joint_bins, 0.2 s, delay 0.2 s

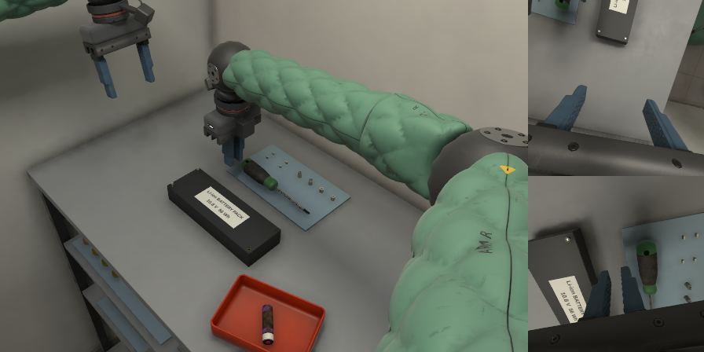R joints 74 23 -89 70 78 -80 -7, 938 -89 81, 0 0 -100, 81 -59 0, 15. L joints 76 27 -76 71 87 -92 -83, 944 110 229, -12 -17 -98, -81 58 0, 74. Torso joints 842. Base. Camera 208 -236 698, 74 8 -67, 14 -99 4

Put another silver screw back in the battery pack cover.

127 138 129 125 130 130 115 34 128 128 128 128 128 128 128 172 127 128 128 128
